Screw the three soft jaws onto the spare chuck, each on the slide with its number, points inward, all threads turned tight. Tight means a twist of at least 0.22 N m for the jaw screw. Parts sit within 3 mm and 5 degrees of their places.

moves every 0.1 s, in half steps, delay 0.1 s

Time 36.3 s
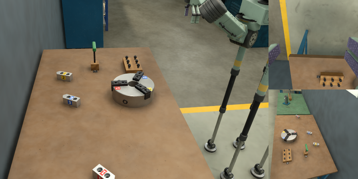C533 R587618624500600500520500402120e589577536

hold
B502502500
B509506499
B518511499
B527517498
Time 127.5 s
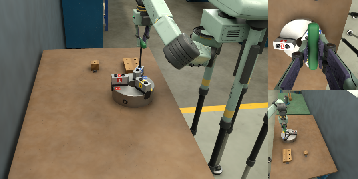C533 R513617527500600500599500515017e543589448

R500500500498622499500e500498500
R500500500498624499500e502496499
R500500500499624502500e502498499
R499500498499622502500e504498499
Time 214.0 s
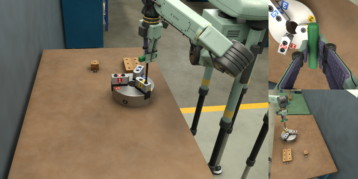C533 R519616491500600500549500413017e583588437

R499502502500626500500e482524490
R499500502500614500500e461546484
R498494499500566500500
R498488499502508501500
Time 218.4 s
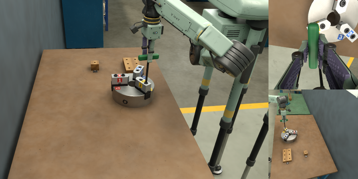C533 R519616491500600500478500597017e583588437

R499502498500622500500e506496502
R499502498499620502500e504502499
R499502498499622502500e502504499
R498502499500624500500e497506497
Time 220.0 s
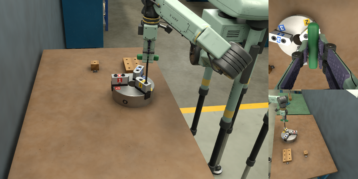C533 R519617491500600500484500401017e582590436

R500488500499508502500
R500488500499446502500e533460514
R501494498501404502500e546450520
R501498498500386500500e531466514
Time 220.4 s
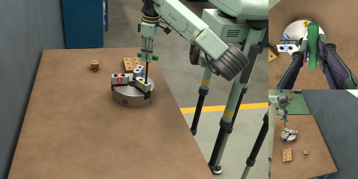C533 R519615491500600500470500404017e581589437

R501498498502382501500e513488506
R499500498500382500500e502500501
R501500498500384500500e500502500
R501500498500382500500e502500501
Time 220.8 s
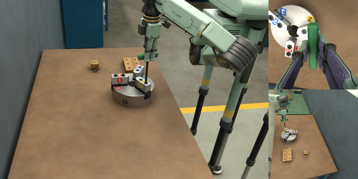C533 R519615491500600500550500413017e586584438

R502498501500382500500e502500499
R502500501500382500500e501502498
R502500501500382500500e502500501
R502500501500380500500e502500501
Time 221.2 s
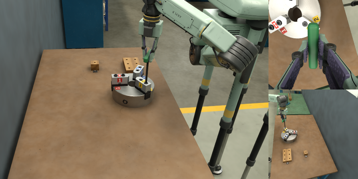C533 R519615491500600500598500480017e586584438

R502498501500382500500e498502499
R502498501500384500500e502498501
R500500500500384500500e500500500
R500500500500384500500e500500500
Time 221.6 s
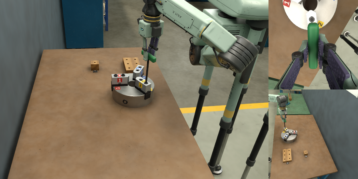C533 R519615491500600500579500561017e586584439

R499500502500382500500e501502498
R501500502500382500500e498502499
R501500502500384500500e500500500
R499500502500382500500e498500499
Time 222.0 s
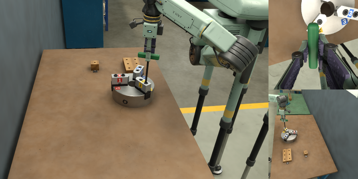C533 R519615491500600500508500600017e586584439

R499498502500384500500e496500499
R499500502500382500500e498498501
R498500499500384500500e498502499
R498500499500384500500e498502499
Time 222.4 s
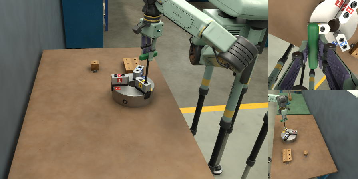C533 R519615492500600500430500572017e586584439

R498498499500388500500e499498502
R500498500500412500500e499496502
R500500500500442500500e502498501
R500508500500472500500
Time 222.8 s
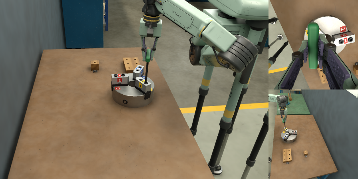C533 R519615491500600500400500503017e586584439

R500514500
R499510502
hold
hold
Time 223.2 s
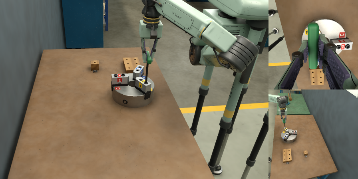C533 R519617491500600500400500491017e586584439

R500502500500550500500
R500502500502598501500e479532486
R501502498502618501500e489516495
R502502499500622500500e504502499
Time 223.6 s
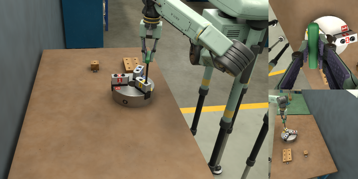C533 R519617492500600500403500524017e583588437

R502502501500624500500e502502499
R501502498500622500500e504498501
R501502498500624500500e502502499
R501502498500622500500e504500499
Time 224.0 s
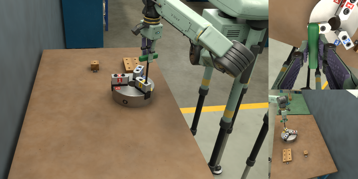C533 R519617491500600500457500590017e584588437

R499502498500622500500e500502500
R499502498500620500500e504498501
R499502498499622502500e504502499
R498502499499622502500e506498500
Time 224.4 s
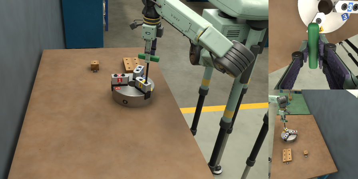C533 R519617491501600500542499591017e584588437

R498502499499626502500e500502500
R498502499500624500500e495508496
R498502499500624500500e497506497
R498502499500622500500e500500500
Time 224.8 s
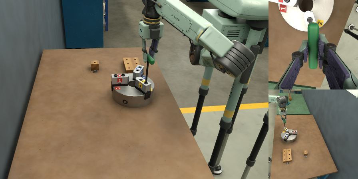C533 R519617491500600500597500525017e584588437

R498502499500622500500e502498501
R498502499500620500500e500500500
R498502501500622500500e498502499
R498502501500622500500e498502499
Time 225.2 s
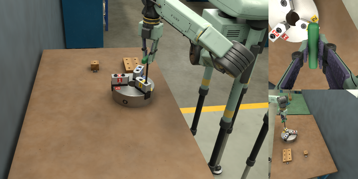C533 R519617491500600500581500441017e583588437

R498502501500622500500e500500500
R498502501500624500500e501502498
R499502502501624502500e482526490
R499500502501612502500e480526490
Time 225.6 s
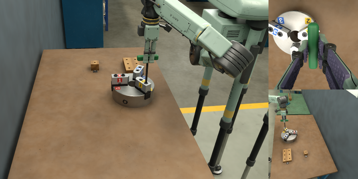C533 R519617491501600500507500400017e583588437

R499494502500564500500e492504498
R500488500500506500500
R500486500499446502500e534456518
R501494498499406502500e539456518
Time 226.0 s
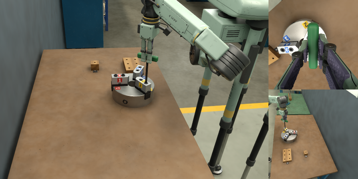C533 R519616491500600500460500408017e581590436

R501498498500386500500e520478510
R500500500502384501500e504498501
R501500498502382501500e502500501
R501500498500382500500e501502498
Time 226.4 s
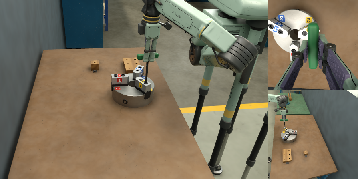C533 R519615491500600500533500406017e586585439

R501500498500382500500e498502499
R500500500500382500500e502498501
R502498501500384500500e500502500
R502500501500384500500e500502500
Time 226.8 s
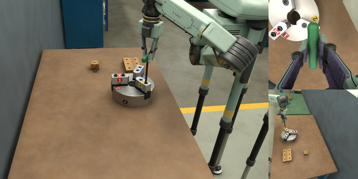C533 R519615491500600500593500462017e586584439

R502500501500382500500e504498501
R502500501500380500500e502500499
R502498501500382500500e501502498
R500500500500382500500e501502498
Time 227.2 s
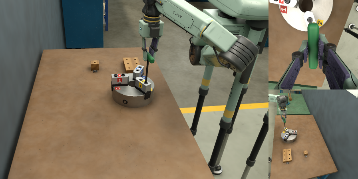C533 R519615491500600500590500544017e586584439

R500500500500384500500e498502499
R501500502500384500500e500500500
R501498502500382500500e498500499
R499498502500384500500e498500499
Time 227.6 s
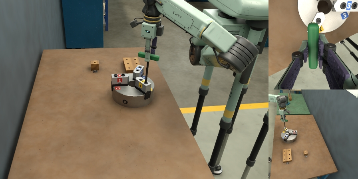C533 R519615491500600500526500597017e586585439

R499500502500380500500e500500500
R499500502500382500500e496502499
R500500500500382500500e498500499
R498500499500380500500e499502498
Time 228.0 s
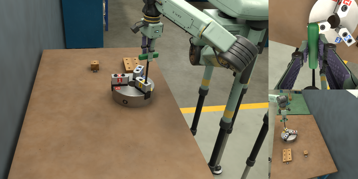C533 R519615491500600500446500584017e586585439

R498500499500382500500e498500499
R498498501500386500500e498500499
R499498502500414500500e500500500
R500500500500442500500e502498501
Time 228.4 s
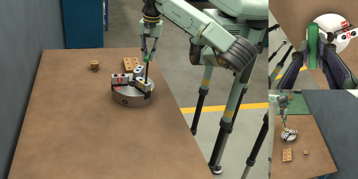C533 R519615491500600500401500516017e586584438

R500508500500472500500
R500514500500490500500
hold
R500504500
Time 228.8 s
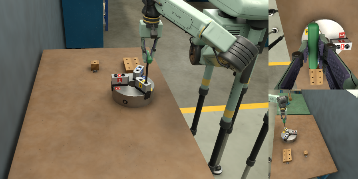C533 R519617492500600500401500489017e586584439

hold
hold
R500502500500548500500
R500502500500598500500e479530487
R500502500500622500500e487518494
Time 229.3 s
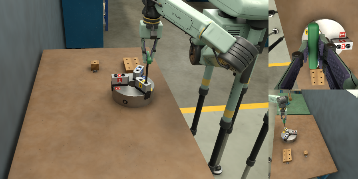C533 R519617492500600500400500501017e585587438

R502502501500624500500e502502499
R502502499500622500500e502502499
R501502498500626500500e506498500
R501502498500622500500e502502499
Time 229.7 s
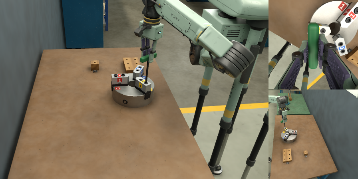C533 R519617492500600500437500578017e583588437

R501502498500622500500e502500501
R499502498500622500500e502502499
R499502498500624500500e504498501
R499502498500624500500e501502498
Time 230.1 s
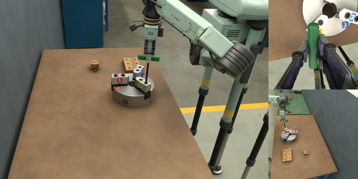C533 R520617491500600500520500598017e584589437

R498502499499624502500e504500501
R498502499499624502500e500502500
R498502499500622500500e504498501
R496502499500624500500e501502498
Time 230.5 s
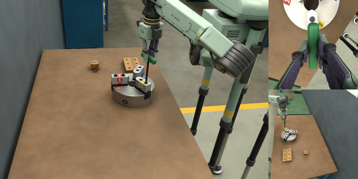C533 R519617491500600500588500547017e584588437

R496502499502622501500e504498501
R498502499500622500500e500500500
R498502501500622500500e494504498
R498502501500624500500e496502499
